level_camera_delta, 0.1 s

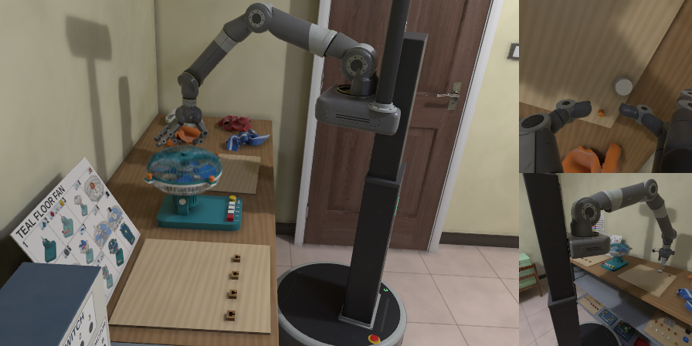R -272 716 1802, -6 100 -2, -95 -6 -30, 42, tips 0 -34 157, 30 123 159, 0 32 160, -30 125 157. Base. Camera 805, 2 42 91, 100 -6 0

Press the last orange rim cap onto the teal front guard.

R487522542500504501499t500500500i500503497m500500500r500501500 B500500500
